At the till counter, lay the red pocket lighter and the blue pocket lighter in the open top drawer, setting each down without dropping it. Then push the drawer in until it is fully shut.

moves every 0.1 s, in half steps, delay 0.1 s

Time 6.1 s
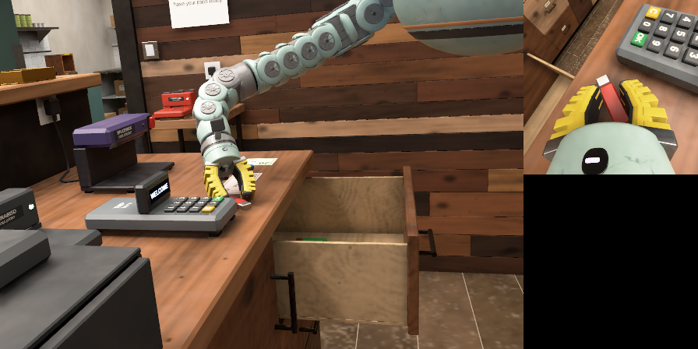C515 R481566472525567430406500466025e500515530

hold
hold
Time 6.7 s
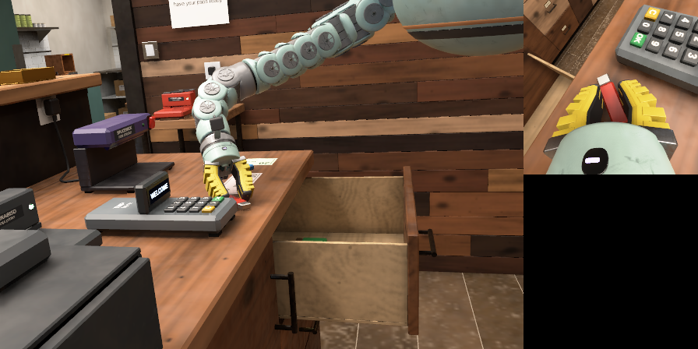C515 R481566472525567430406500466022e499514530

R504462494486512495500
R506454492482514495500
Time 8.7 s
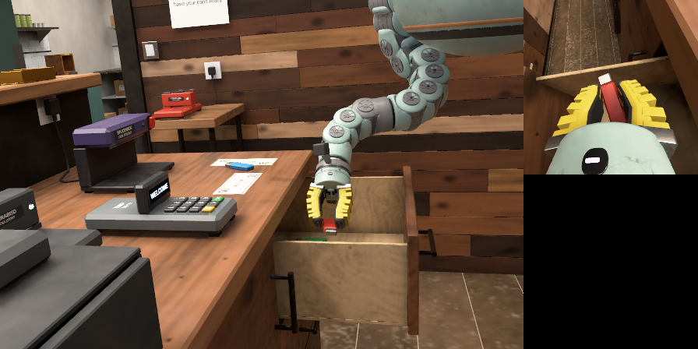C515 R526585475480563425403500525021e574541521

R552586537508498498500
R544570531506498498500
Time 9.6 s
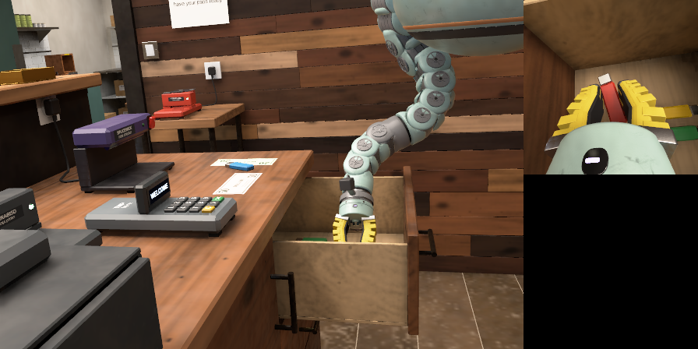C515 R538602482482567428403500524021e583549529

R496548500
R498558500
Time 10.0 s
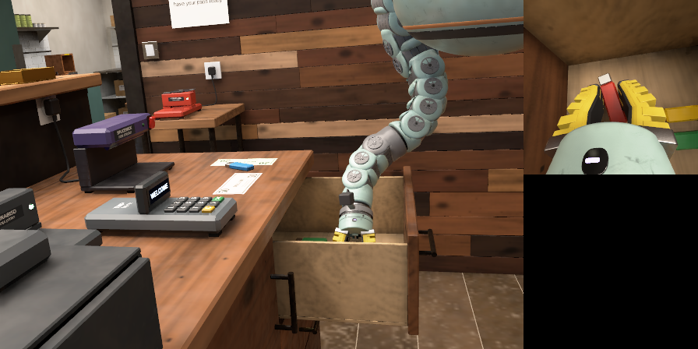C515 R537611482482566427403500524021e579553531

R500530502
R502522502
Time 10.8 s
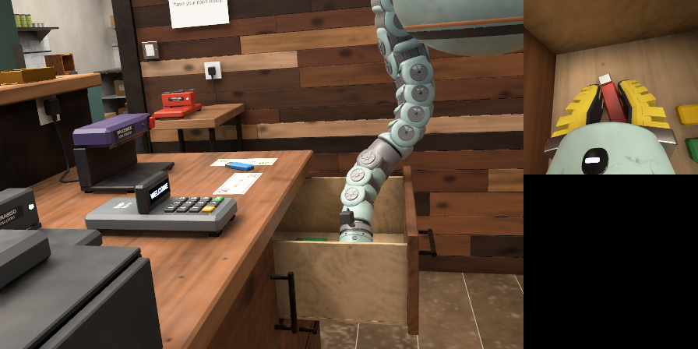C515 R537620482482567428403500524021e574557533

hold
hold
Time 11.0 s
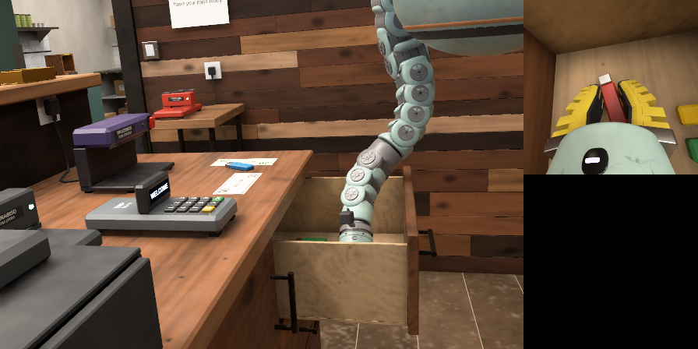C515 R537620482482567428403500525021e574557533

R500504500
hold
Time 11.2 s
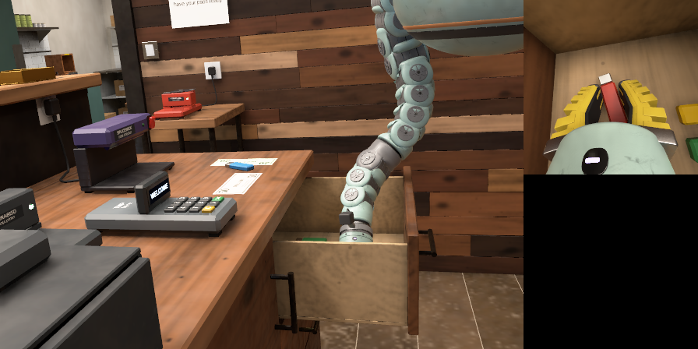C515 R538620482482567428403501524027e574557533

hold
hold
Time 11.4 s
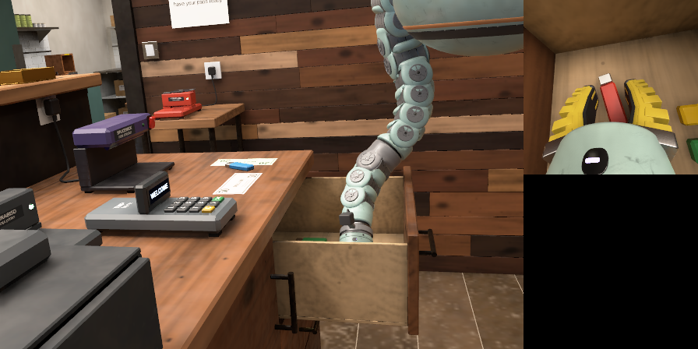C515 R537620482482567428403500524043e574557533

hold
R500496500e500498506
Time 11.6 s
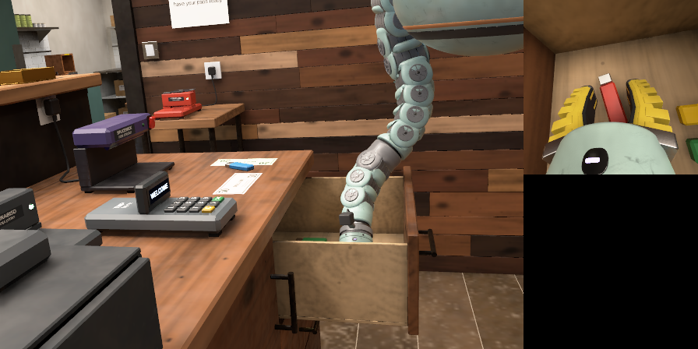C515 R537620482482567428403500524043e574557533

R500488500e500490506
R500474500e500476504
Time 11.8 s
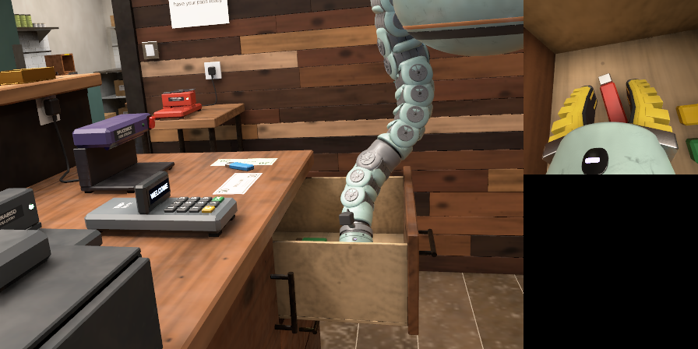C515 R537620482482567428403500525043e574557533

R500462500e502462500
R502450500e506454498
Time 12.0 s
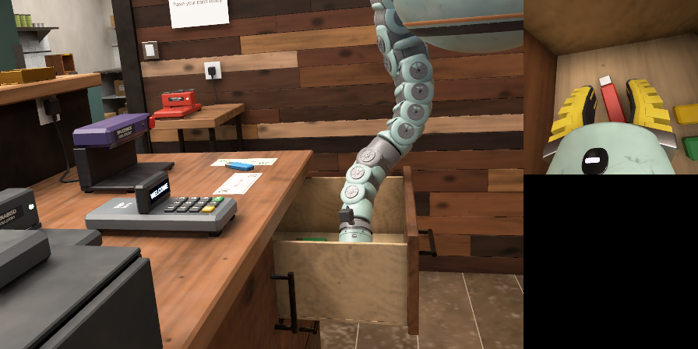C515 R537617482482567428403500525043e574555534

R500448500e506452498
R500452500e502454500
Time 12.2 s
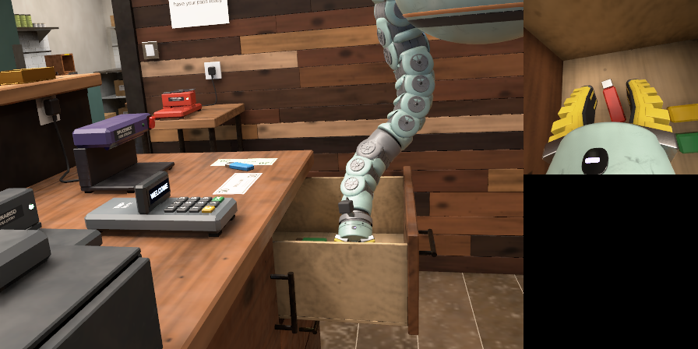C515 R537612482482567428403500525043e574550533

R498454500e500456500
R498454500e502456500
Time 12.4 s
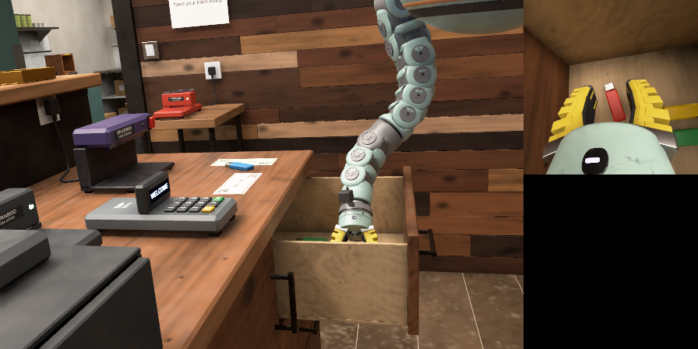C515 R537607482482567428403500524043e575545533

R500458500e500458500
R500460500e498458500
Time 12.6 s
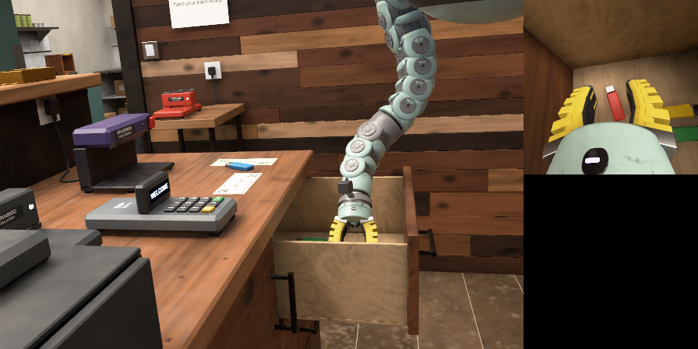C515 R537603482482567428403500524043e575541533

R500458500e498456500
R498454500e500454500
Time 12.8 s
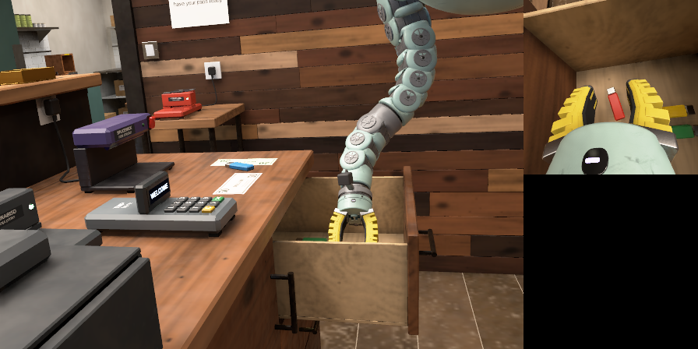C515 R537598482482567428403500524043e575537533

R500456500e500456500
R500458500e500458500
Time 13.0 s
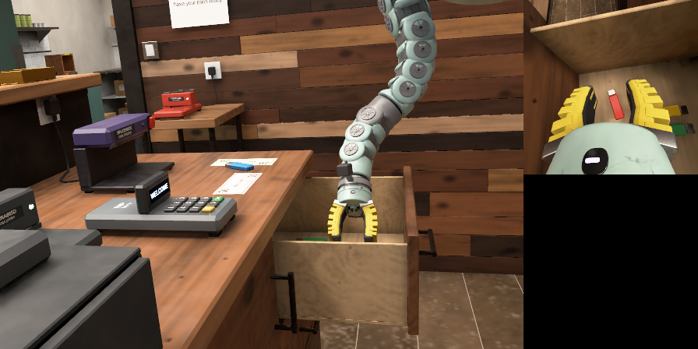C515 R537594482482567428403500525043e575532533

R500458500e500458500
R500460500e498458500
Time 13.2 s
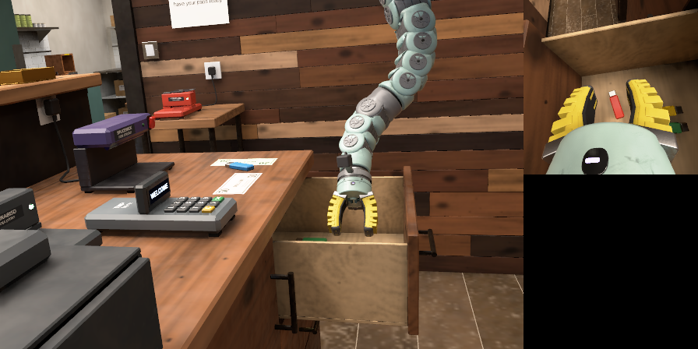C515 R537589482482567428403500524043e575528533

R500468500e492460502
R500480500e492472504
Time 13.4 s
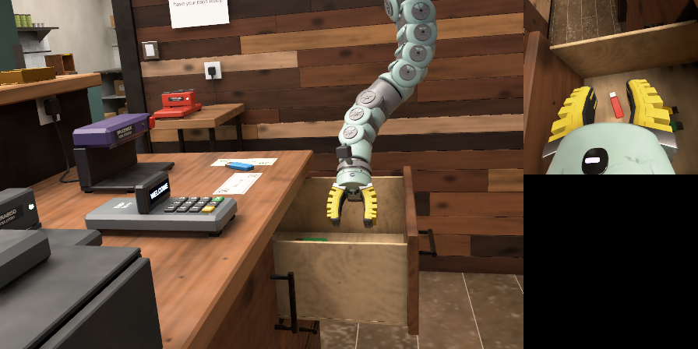C515 R537585482482567428403500524043e575523533

hold
hold
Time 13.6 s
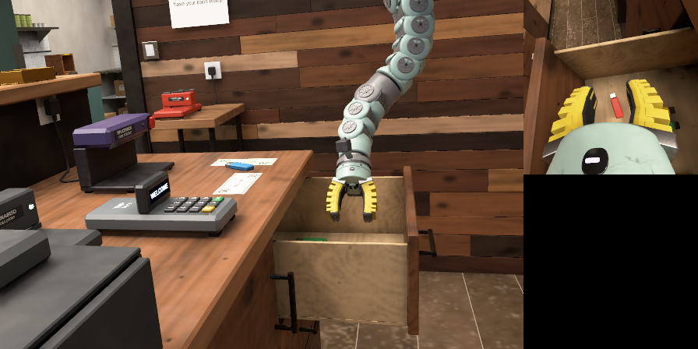C515 R537583482482567428403500525043e574520534

hold
R500500500
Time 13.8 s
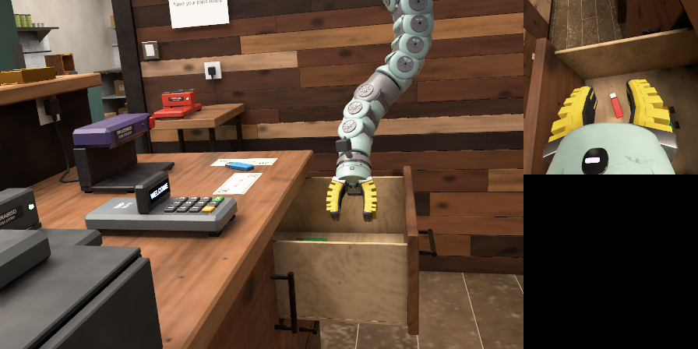C515 R537583482482567428403500525043e574520534

hold
R498498498500504500503
R498492498500510500500
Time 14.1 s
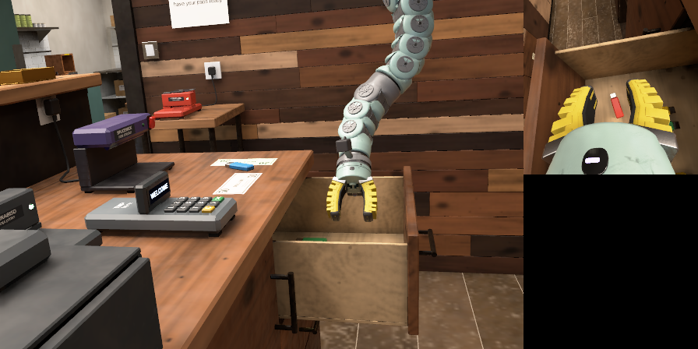C515 R537583482482567428403500524043e574520534

R496486496498520500500
R494480496498530500500
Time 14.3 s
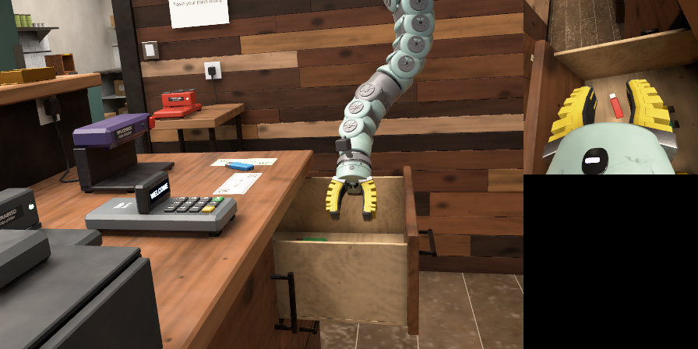C515 R537582482480567429404500527043e575519533

R492476496498536502500
R490474497498540502500
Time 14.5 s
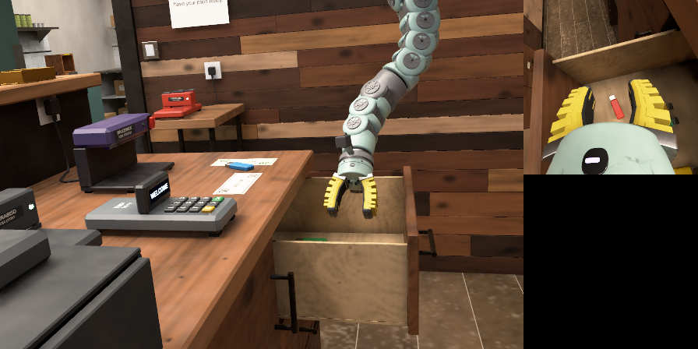C515 R536580482473567430407501537048e578518531

R488474495498540502500
R488474495496540502500
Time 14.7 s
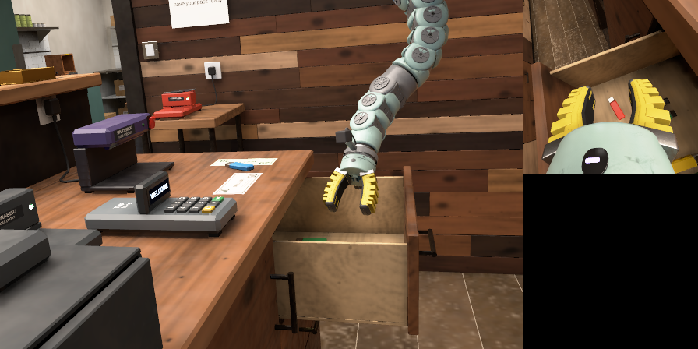C515 R535578481463566434413500549048e582516528

R490474495496540504500
R488474495498540504500
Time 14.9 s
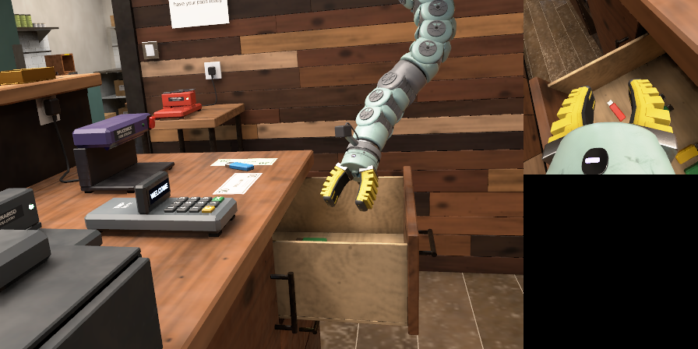C515 R534575481454565439420501561048e586513525

R490474493498540502500
R492474494498540502500
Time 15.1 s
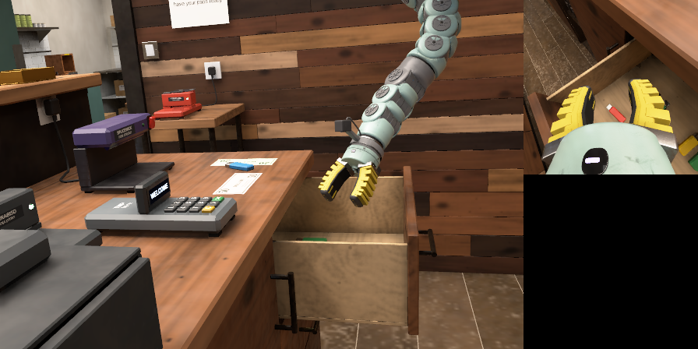C515 R533572481445564446430500571048e588511523

R494474496500540502500
R494472494498538502500e504492492
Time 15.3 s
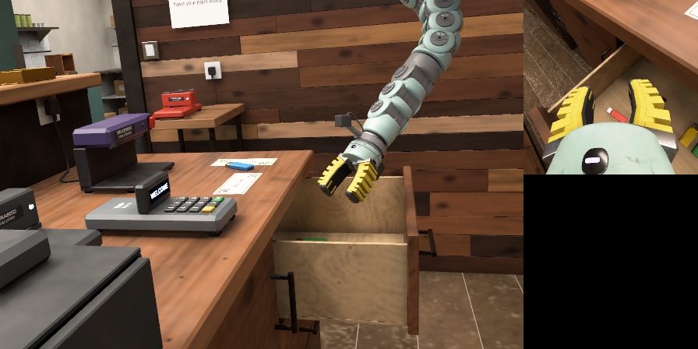C515 R532570480438563454441500580048e590510523

R492472494498540502500e501488480
R490472493498540504500
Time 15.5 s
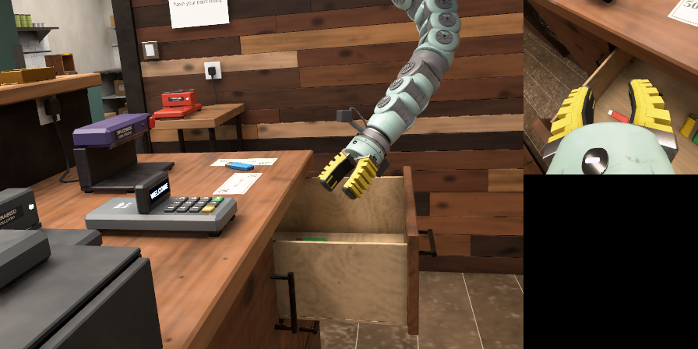C515 R531567480432563463452500588048e590510522

R488472493500540504500
R490474493500540502500
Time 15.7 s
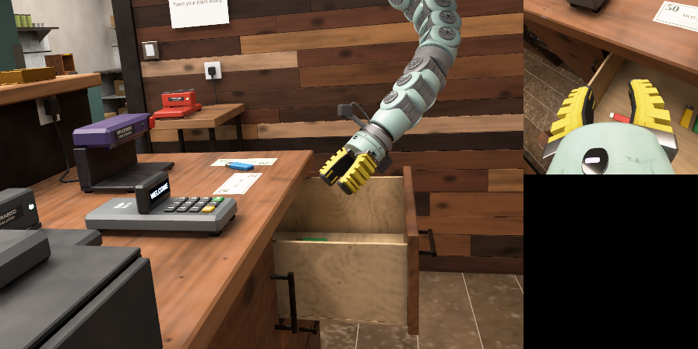C515 R530565480427562472464500593048e590509520

R490472493500540502500
R490474493500540502500
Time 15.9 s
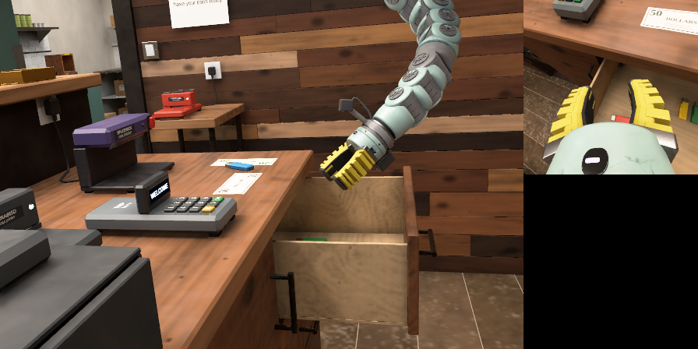C515 R529562479423561483478500598048e589507517

R486474503500538502500
R471478524500538500500
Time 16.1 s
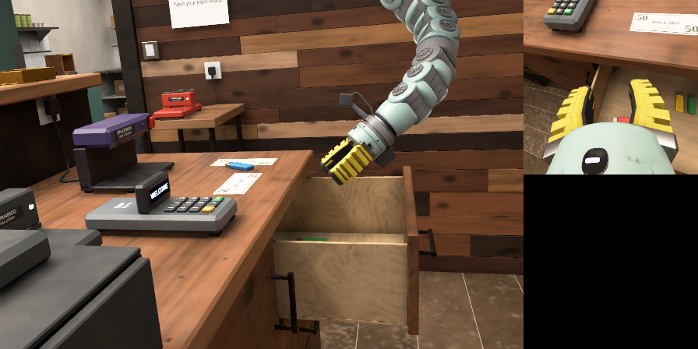C515 R529559479421561493492500600048e587506513

R455484552500536498500
R440488573500534496500
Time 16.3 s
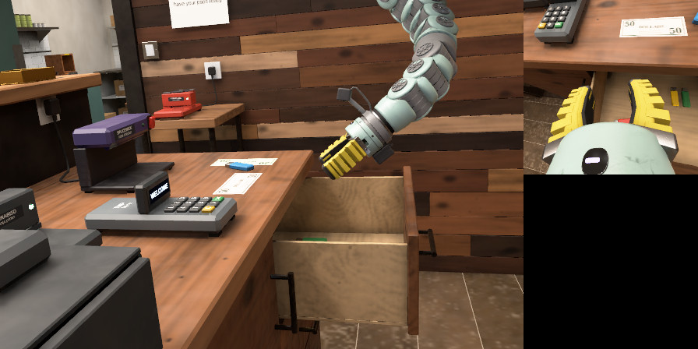C515 R526557481420560504505500600048e584504510

R433490588500532494500
R431492592498532492500
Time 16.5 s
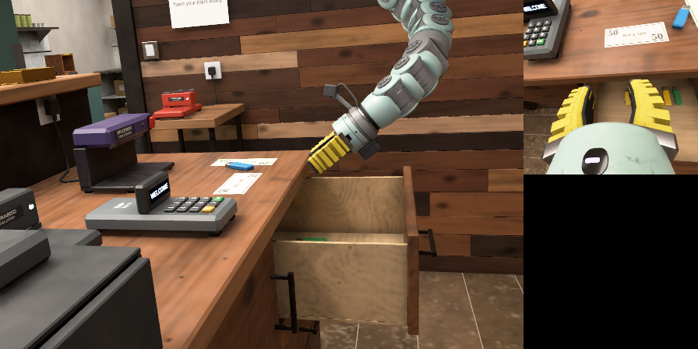C515 R520556488422561513517500599048e582503509

R431492592498532492500
R429490592498532494500
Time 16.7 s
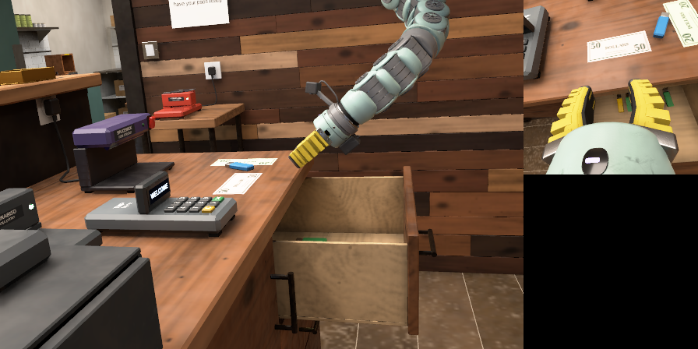C515 R513555497426564522528500596048e579502510

R431490590496530494500
R433490594496532494500e438498506
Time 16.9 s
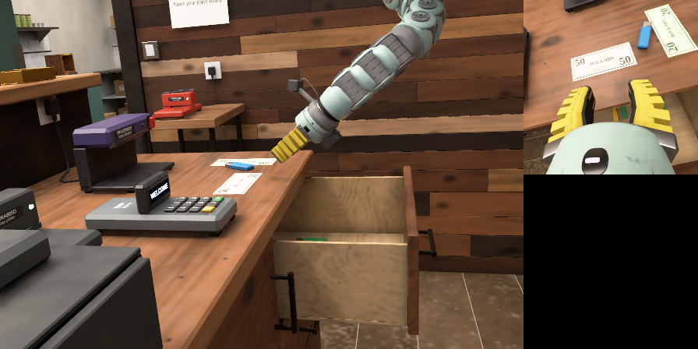C515 R506554506430566529539500592048e574501509

R433490592496532494500e429498510
R431490590496532494500e421496514
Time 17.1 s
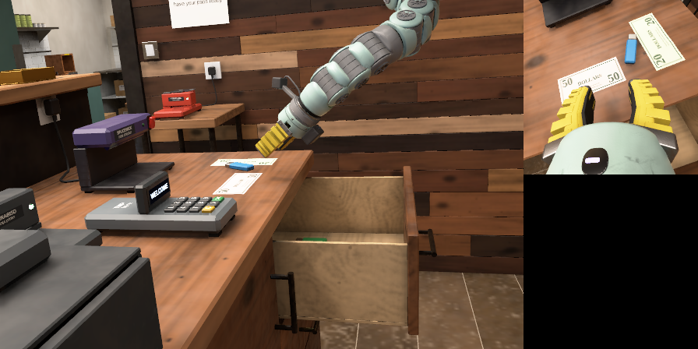C515 R499553516436568536549500587048e568501510

R437490585496528494500e421496518
R452492567496522496500
